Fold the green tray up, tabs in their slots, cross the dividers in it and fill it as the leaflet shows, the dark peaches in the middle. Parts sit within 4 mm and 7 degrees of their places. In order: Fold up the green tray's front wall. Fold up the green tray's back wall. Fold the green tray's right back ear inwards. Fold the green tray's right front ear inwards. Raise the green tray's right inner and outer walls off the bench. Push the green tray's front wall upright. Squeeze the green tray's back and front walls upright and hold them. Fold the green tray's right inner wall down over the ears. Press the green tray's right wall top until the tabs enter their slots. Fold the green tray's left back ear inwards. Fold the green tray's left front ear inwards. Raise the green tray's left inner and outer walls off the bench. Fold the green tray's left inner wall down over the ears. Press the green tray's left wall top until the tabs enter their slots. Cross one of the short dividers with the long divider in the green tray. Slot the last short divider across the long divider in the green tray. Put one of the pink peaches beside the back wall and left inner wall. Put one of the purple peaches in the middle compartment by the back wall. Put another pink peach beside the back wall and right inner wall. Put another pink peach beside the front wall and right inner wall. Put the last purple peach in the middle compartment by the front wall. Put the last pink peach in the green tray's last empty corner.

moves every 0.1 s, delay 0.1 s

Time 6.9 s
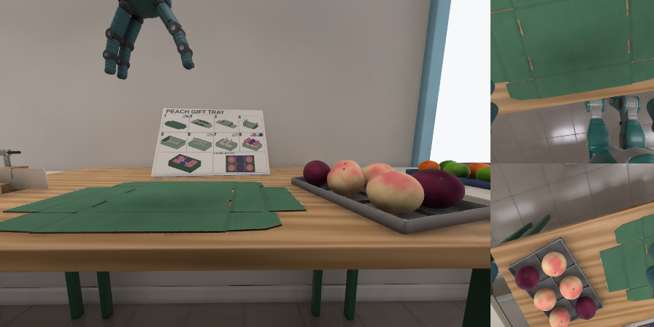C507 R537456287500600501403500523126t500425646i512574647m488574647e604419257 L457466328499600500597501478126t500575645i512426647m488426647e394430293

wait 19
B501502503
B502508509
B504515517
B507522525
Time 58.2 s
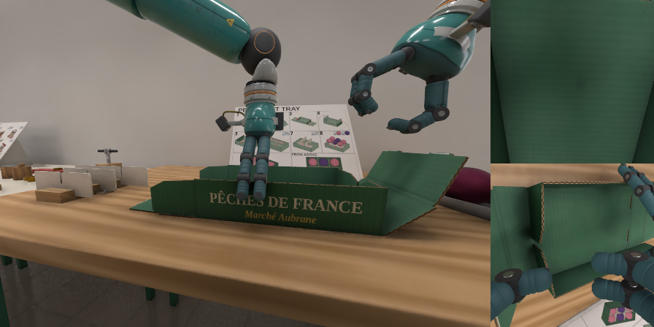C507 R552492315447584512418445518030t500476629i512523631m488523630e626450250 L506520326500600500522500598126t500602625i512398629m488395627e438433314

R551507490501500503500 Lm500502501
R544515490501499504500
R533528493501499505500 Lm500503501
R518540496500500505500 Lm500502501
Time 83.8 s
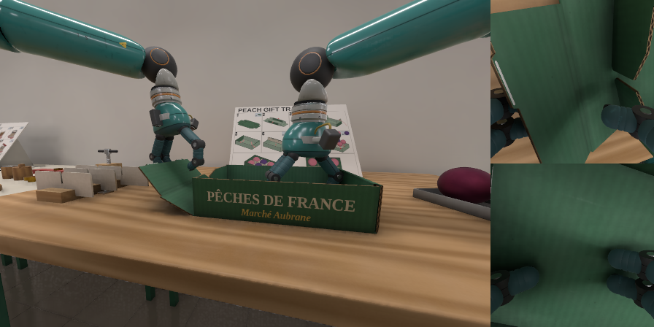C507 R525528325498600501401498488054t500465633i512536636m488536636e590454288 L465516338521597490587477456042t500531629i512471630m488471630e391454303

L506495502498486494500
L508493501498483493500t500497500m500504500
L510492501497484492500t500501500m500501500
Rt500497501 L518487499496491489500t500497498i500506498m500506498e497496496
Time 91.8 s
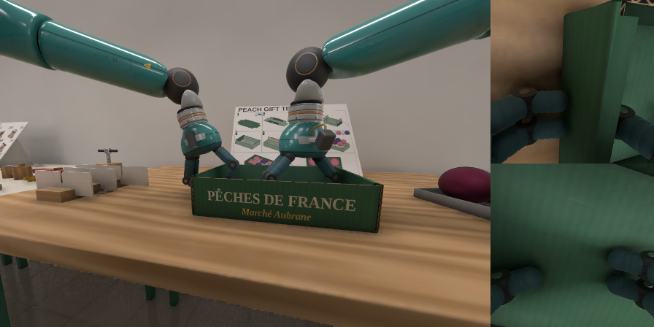C507 R524528325498600501401499488052t500466632i512536634m488536634e589454288 L484526337532594493592467481007t500513629i512489628m488489628e399456309

hold
Lt500486490i500511496m500511496
R505508497 L501498500500500500500t500487491i500509497m500509497
R504491498i500500502 L501499501501500505500t500490493i500507498m500507498
R501471500499499498500e497483497 L501500501502500511500t500491494i500505498m500505498
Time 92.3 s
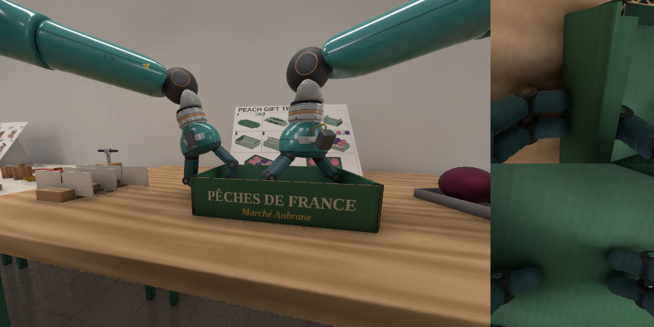C507 R524528325499600500401499488053t500466633i512536634m488536634e589454288 L484526336532594493592467480007t500513629i512489629m488489629e399456309

R495457502t500498501e495477496 L501501501502500513500t500493495i500504499m500504499
R489460501501498499500e489477498 L501501500502500511500t500495496m500504498
R488476500503498499500e490486500 Lt500497498
R493492500 Lm500504498
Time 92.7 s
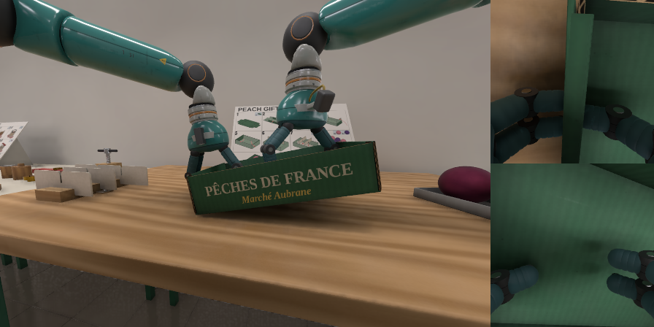C507 R522514325500600500401500486055t500464635i512536636m488536636e587446287 L484526337515599496597484479005t500512628i512489630m488489630e406453313

L500501500500500500500t500496499i500505498m500505498
hold
R500500500 L500500500m500504499
R498499500
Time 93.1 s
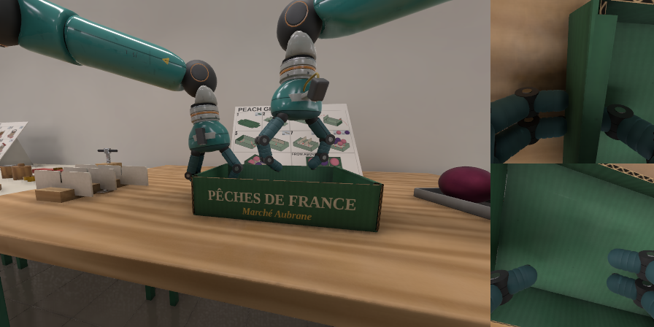C507 R520511325501600502401501486056t500463635i512536636m488536636e586445287 L484526337514599497597486479006t500513629i512490630m488490629e407453313

R489494500503497500500 L501500500i500504498
R478489500506495500500 L502500500
R466489500508493500500 L502500500500500500500
R457492500510492500500 Lm500504498
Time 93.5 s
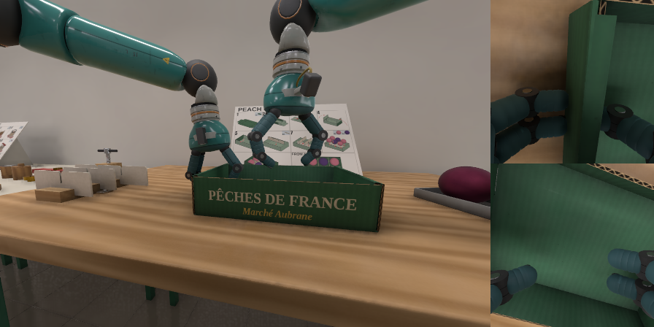C507 R516509325501600507402502482056t500463635i512536636m488536636e583444287 L484526337514599497597486479006t500513629i512490630m488490630e407453313

R454494500511492499500e465489505
R455495500511492499500 L499500500
R461500500510493499500
R467506500508494500500
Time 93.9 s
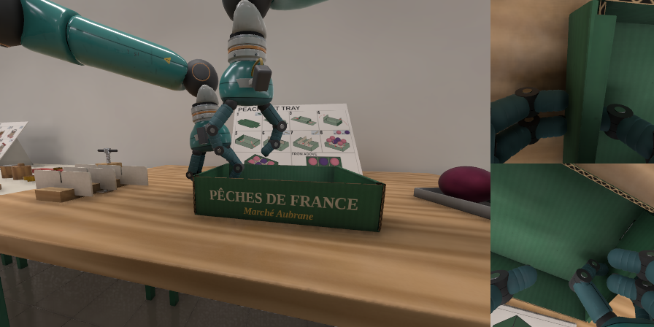C507 R496506326500597522405507471056t500463635i512536636m488536636e568440290 L485526337514599497597486479006t500513629i512490630m488490630e408453313

R481505500505496500500
hold
hold
hold
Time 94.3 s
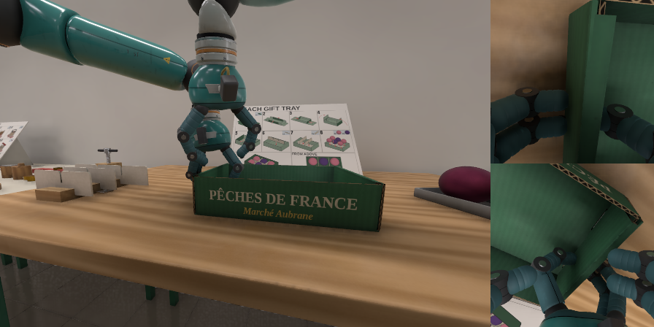C507 R487507326499595530407510465056t500463635i512536636m488536636e560440291 L485526337514599497597486479006t500513629i512490630m488490630e407453313

R500501500
hold
R500500499 L500500499t500496498
R499500499 L500499498
R499500499
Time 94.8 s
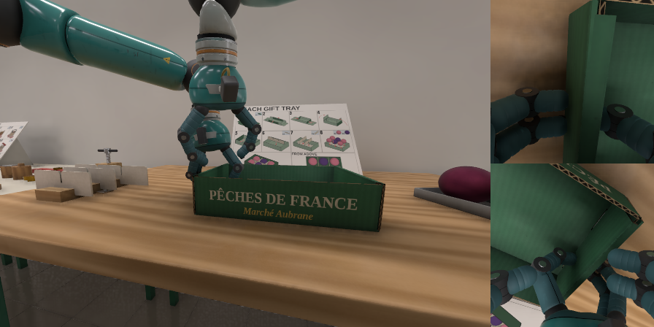C507 R487507325499595530407510465056t500463635i512536636m488536636e561440291 L485526337514599497597486479006t500513629i512490630m488490630e407453313

hold
hold
hold
R501504499
R502507499
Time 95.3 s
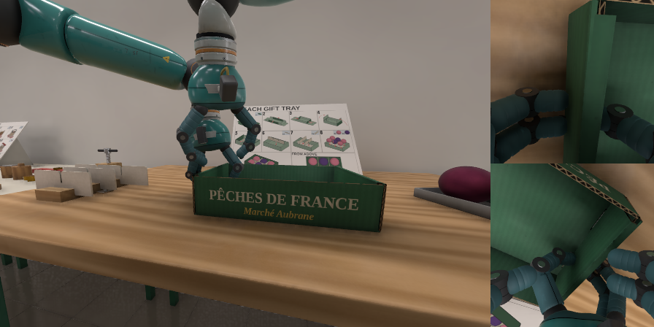C507 R487507325499595530407510465056t500463635i512536636m488536636e561440291 L484526336514599497597486479006t500513629i512490630m488490630e407453313

R502509499
R502510499
R501512500e500503501
R502514500e500503501
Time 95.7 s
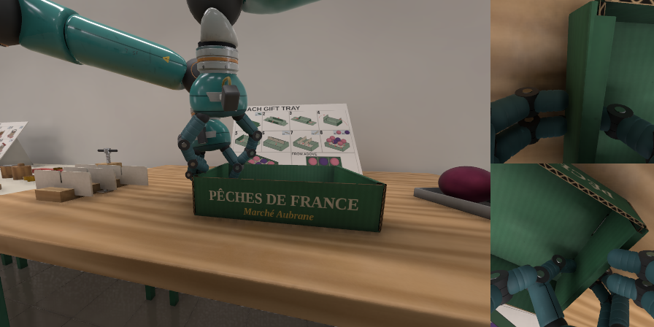C507 R487510325499595530407510465056t500463635i512535635m488536636e561442292 L484526336514599497597486479006t500513630i512490630m488490630e407453313

R503513500 Lt500495498i500505497m500505497
R503512500
hold
Ri500504505
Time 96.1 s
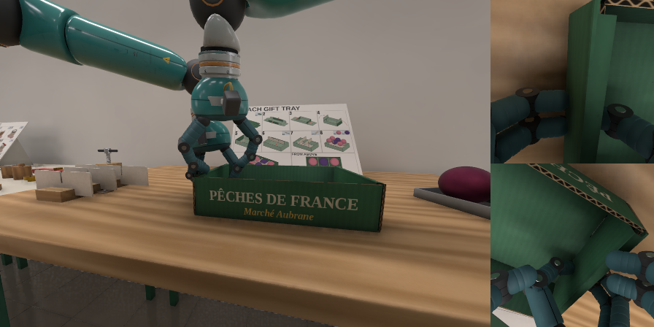C507 R487511325497595530406508465055t500463635i512533632m488536636e562442292 L484526336514599497597486479006t500513631i512490630m488490630e407453313

Ri500505506
Lt500496498i500504498m500504498
R503512500 Lt500499499i500501499m500501499
R502513500i500506506 Lt500501500i500499500m500499500
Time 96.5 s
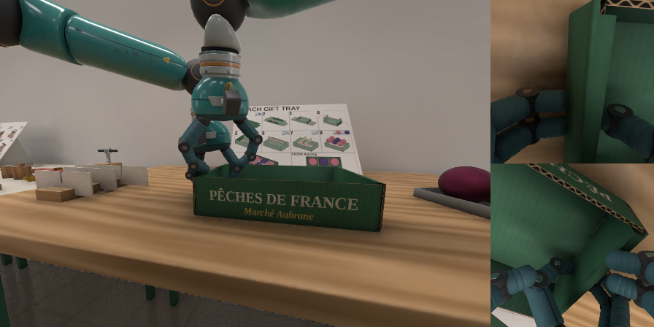C507 R487511325497596529406507465055t500463635i512533633m488536636e562442292 L484526336514599497597486479006t500513631i512490630m488490630e407453313

R502514500 Lt500502500i500498500m500498500
R503515500i500507507 Lt500504500i500496500m500496500
Ri500508507 Lt500505500i500495500m500495500
Ri500509507 Lt500508499i500491500m500491500
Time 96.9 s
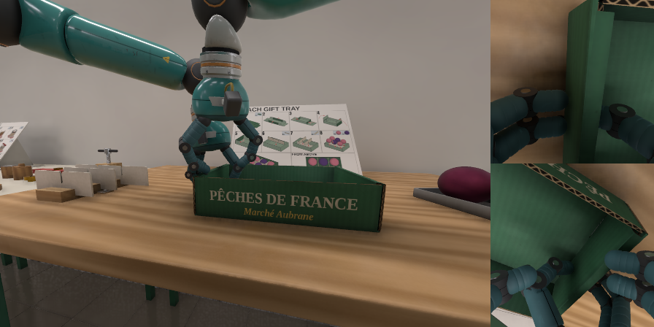C507 R487511325496596529406506465055t500463635i512533634m488536636e563442292 L485526336514599497597486479012t500516631i512488630m488488630e407453313

R502516500i500509507 Lt500505499i500493501
Ri500510507 Li500494501m500494501
hold
Ri500511508
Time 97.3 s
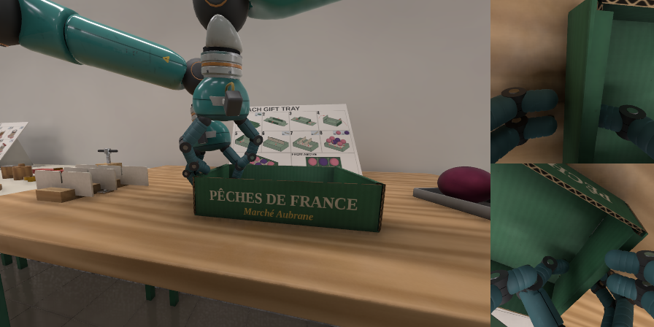C507 R487511325495596529406506465055t500463635i512533634m488536636e563442292 L485526336514599497597486479025t500522630i512481630m488480630e407453313

Ri500512508
Ri500512507
Ri500513507 L499501502
hold
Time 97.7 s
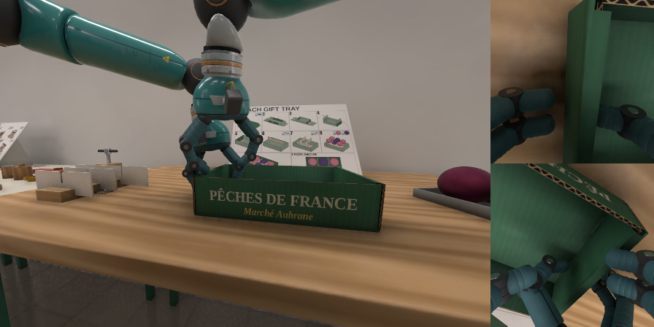C507 R487511325495596529406506465055t500463635i512534636m488536636e563442292 L484526336514599497597486479026t500522630i512479631m488479631e407453313

Ri500514506 L500501502
L500501502
Ri500515506
hold
R502506500i500515506
R502485500
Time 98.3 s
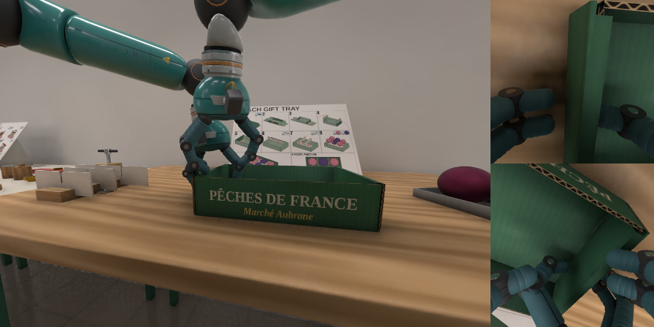C507 R487511325495596529406506465055t500463635i512535636m488536636e563442292 L484526337514599497597486479026t500522630i512479631m488479631e407453313

R507474499500501497500i500513504 L500490500501500503500
R518475499497504498500i500497498 L501472499501500507500
R532486500493506499500i500490495e522493494 L501461498502500508500
R540494501491507500500i500489495e529498494 L497461499502500508500
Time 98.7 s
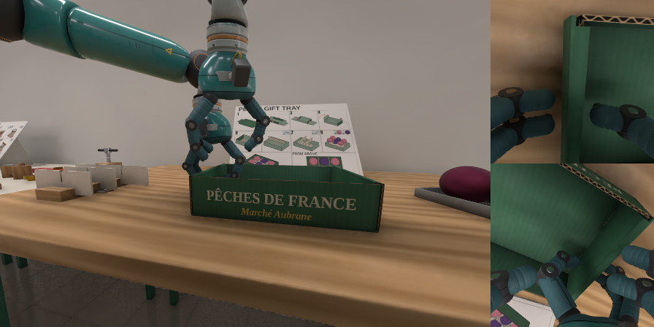C507 R492503325499596526406508468062t500463635i512548641m488536636e566438290 L484520337509600498597491479026t500522630i512479631m488479631e409450313

R543499501490508501500i500493497e533503494 L488466497501500507500
R544500501489508501500t500499501e534506493 L476472494
R544500500489508501500i500498499e531506492 L475482494
R543500500489509500500t500500501e527506492 L486493497
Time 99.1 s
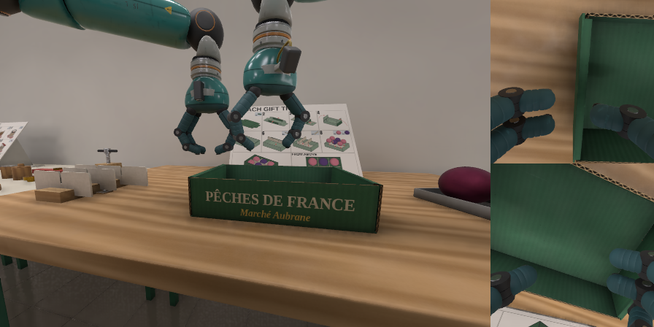C507 R510501325500599512402503478057t500463635i512537636m488536636e580439287 L478505335500600500598500479026t500522630i512479631m488479631e408443310

R534501501491507500500t500501500e519505494
R516501501t500501499
R503500500
hold
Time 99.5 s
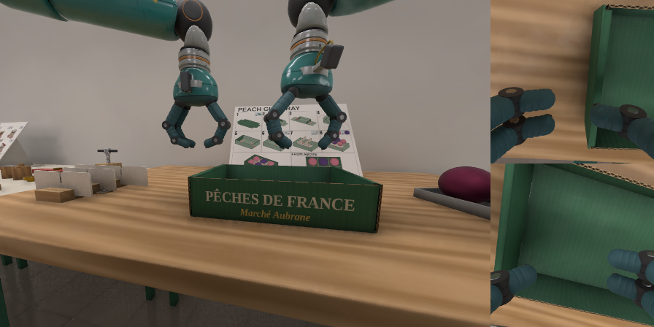C507 R524501324500600500401500487056t500463635i512536636m488536636e588441284 L475503334500600500598500479026t500522630i512479631m488479631e405442308

L500500500
hold
hold
L501499500
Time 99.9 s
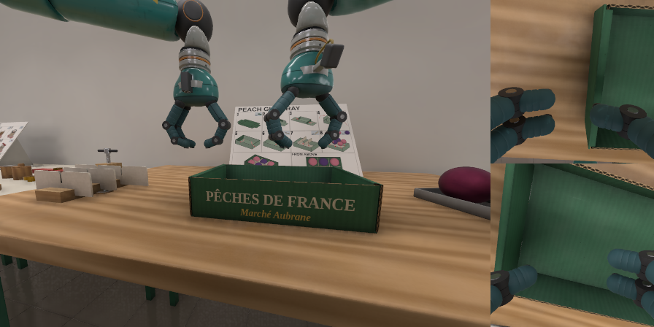C507 R524501324500600500401500487056t500463635i512536636m488536636e588441284 L475503334500600500598500479026t500522630i512479631m488479631e405442308

hold
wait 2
Lt500502502i500498502m500498502
Lt500513511i500487511m500487511
Lt500529516i500468517m500468517
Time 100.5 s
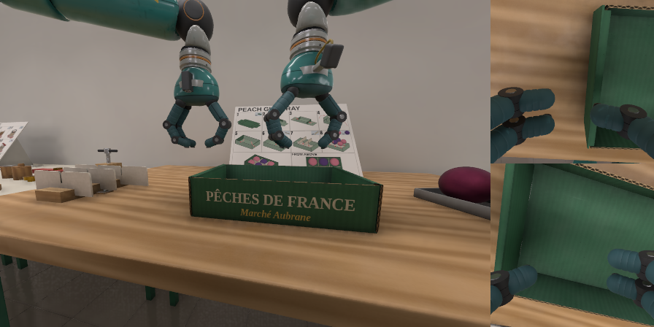C507 R524501324500600500401500487056t500463635i512536636m488536636e588441284 L475503334500600500598500479028t500523631i512478632m488478632e405442308

Lt500542514i500459514m500459514
Lt500540506i500463507m500463507
Lm500478500
Lt500513498i500486498m500486498
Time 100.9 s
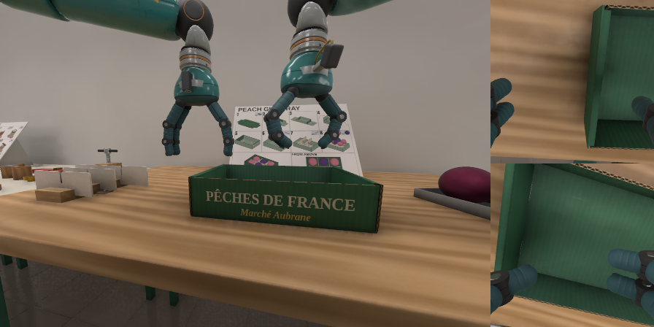C507 R524501324500600500401500487056t500463635i512536636m488536636e588441284 L475503334500600500598500479121t500570647i512432648m488433648e405442308

hold
hold
Rt500498502i500502502m500502502
Rt500492507i500510508m500510507
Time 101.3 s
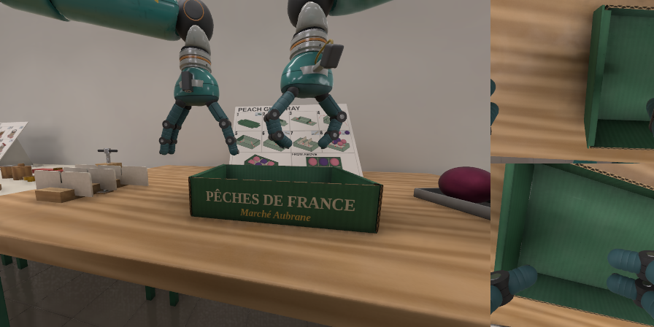C507 R524501324500600500401500487056t500463635i512536636m488536636e588441284 L475503334500600500598500479126t500575646i512426647m488426647e405442308

Rt500476511i500524511m500524511
Rt500471509i500528509m500528509
Rt500475505i500524504m500524504
Rt500486501m500513501
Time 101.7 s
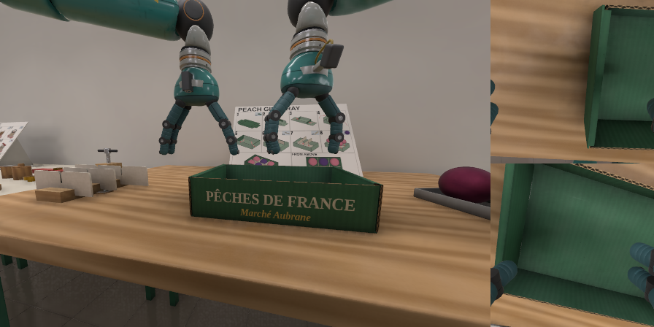C507 R524501324500600500401500487107t500438646i512561647m488562647e588441284 L475503334500600500598500479126t500575645i512426647m488426647e405442308

hold
Rt500498500i500505500m500505500
Rt500498500
Rt500497500
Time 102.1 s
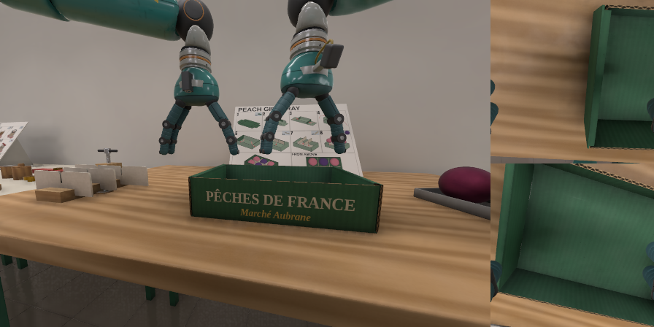C507 R524501324500600500401500487126t500428646i512572647m488572647e588441284 L475503334500600500598500479126t500575645i512426647m488426647e405442308

Rt500508500i500491500m500492500 L498500500502493501500t500492500i500508500m500508500
R501499500t500511499i500488500m500488500 L495499500506480504500t500488500i500512500m500512500
R502497500t500510499 L493497501509471506500t500489500i500512500m500512500
R502497500t500507499i500490499m500491499 L493497501510468507500t500491500i500511500m500511500e507489499
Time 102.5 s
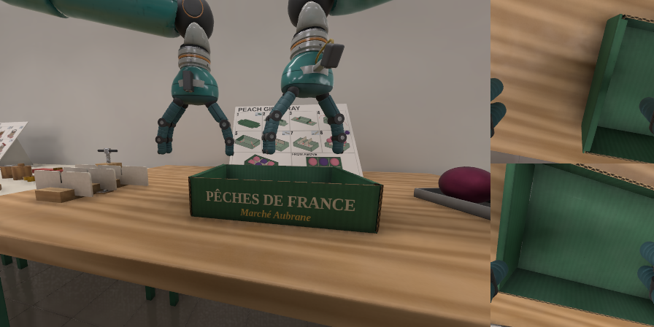C507 R525501324500600500401500487111t500436646i512564647m488564647e589441284 L474503335495600506600505499114t500566646i512435647m488435647e405441308

R502497500t500506499i500490499m500490499 L492497501510467507500t500493500i500511500m500511500e511488500
R502497499t500506500i500489500m500489500 L492497501510467507500t500494500i500511500m500511500e512490501
R502497499t500506500i500488500m500489500 L492498501511467507500t500494500i500511500m500511500
R502497499t500507500i500488500m500488500 L493498501511467507500t500494500i500511500m500511500
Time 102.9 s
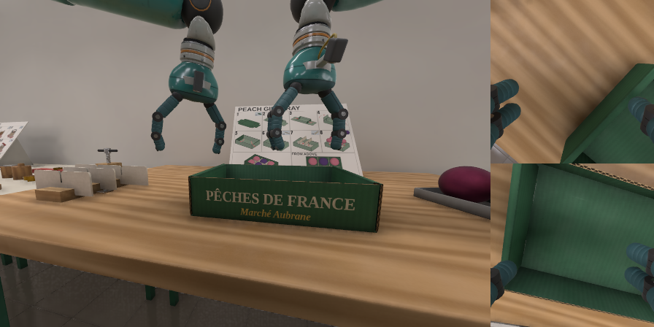C507 R525499324500600500401500487093t500443646i512553647m488553647e589440283 L470501336480597515587511548093t500558646i512448647m488448647e409436308

R501497500t500507500i500488500m500489500 L493498502510467507500t500493500i500511500m500511500
R501497500t500508500i500488500m500488500 L493497503510467507500t500492500i500511500m500511500
R502497500t500508500i500488500m500488500 L492498503510467507500t500491500i500512500m500512500e518493504
R502497500t500509500i500488500m500488500 L492498502510467507500t500491500i500512500m500512500
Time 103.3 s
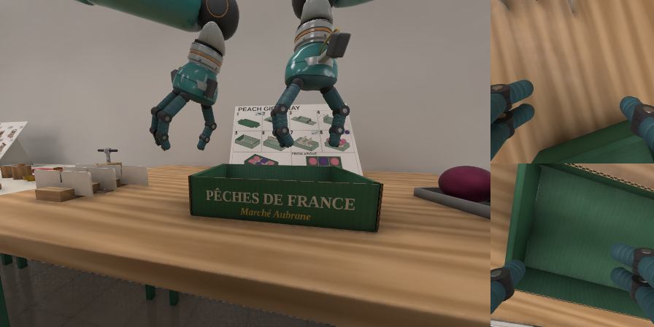C507 R526498324500600500401500487071t500451646i512539647m488540647e590440283 L466500337461591516551507586073t500550646i512460647m488460647e416434310

Rt500509500i500488500m500488500 L494498501509473506500t500491500i500512500m500512500
R501500500t500509500i500488500m500488500 L497499501505486503500t500491500i500512500m500512500
Rt500512500i500495500m500493500 Lt500489500i500513500m500513500
Rt500512500i500495500m500494500 Lt500488500i500506500m500506500
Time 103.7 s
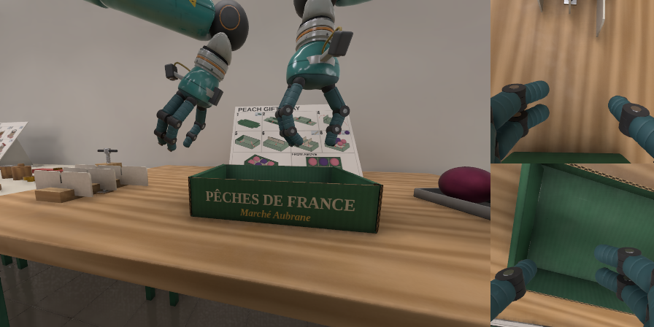C507 R527498324500600500401500487047t500461646i512525647m488526647e590440282 L464499337451587511522500598048t500539646i512474647m488474647e421433311

Rt500512500i500497500m500496500 Lt500487500i500506500m500506500
Rt500503500i500498500m500498500 Lt500487499
Rt500509497i500490497m500490497 Lt500497499i500504499m500504499
R500499500t500505500i500499500m500499500 Lt500490496i500510497m500510497
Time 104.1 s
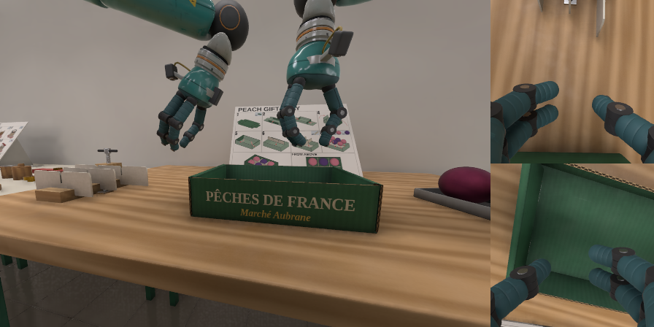C507 R527498324500600500401500487031t500473645i512521646m488521646e590440282 L464499337451587511522500597026t500524646i512481647m488481647e421433311

Rt500510497i500494498m500494498 Lt500497500i500501500m500501500
Rt500500501i500503501m500503501 Lt500491498i500505498m500505498
Rt500500501m500503501 Lt500502501i500496501m500496501
Lt500500501
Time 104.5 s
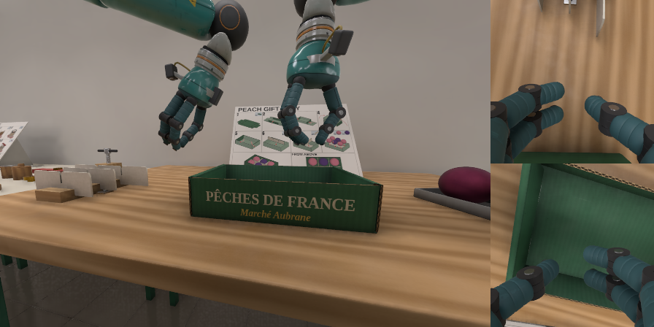C507 R527497324500600500401500487022t500479644i512518646m488518646e590440282 L464499337451587511522500597016t500518644i512486645m488486645e421433311

L498500500
L482500499
L463499497
L453497497
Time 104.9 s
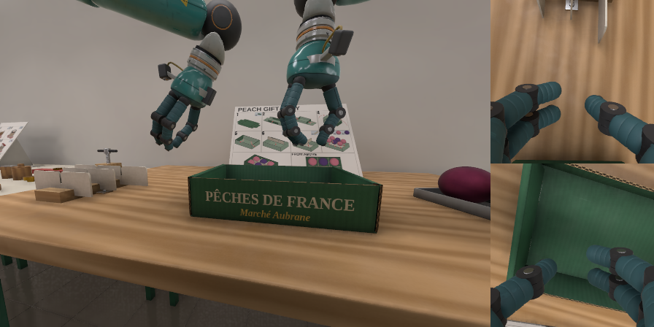C507 R527498324500600500401500487026t500478646i512520646m488521647e590440282 L458499337451587511522500597020t500520645i512483646m488482646e418433310

L452497496
L454498496e461504477
L454498497e463505475
L454497497
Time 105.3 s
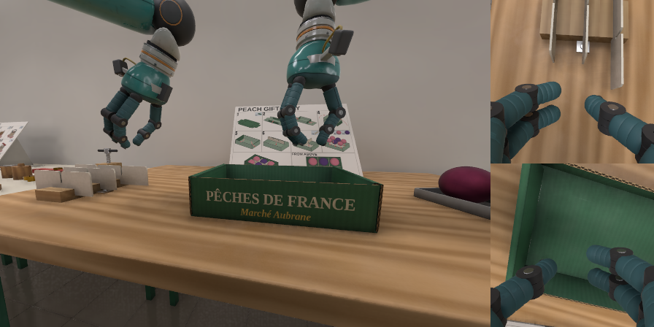C507 R527497324500600500401500487026t500478646i512520646m488521647e590439282 L437498335452587512523500597020t500520645i512482646m488482646e399435301

L453498496
L456501497
L462506497
L472516498
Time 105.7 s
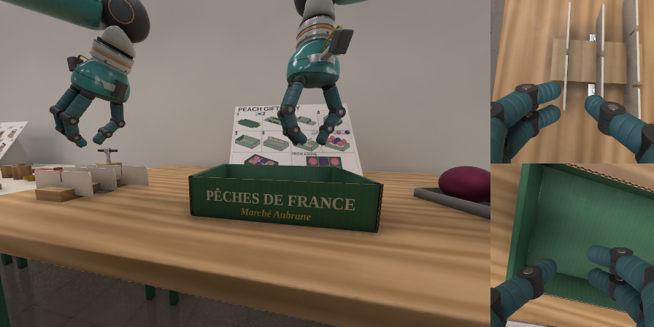C507 R527497324500600500401500487026t500478646i512520646m488521647e590439282 L418498334452587511523500597020t500520645i512482646m488482646e384440290

L482526499
L491519500
L498506500
hold
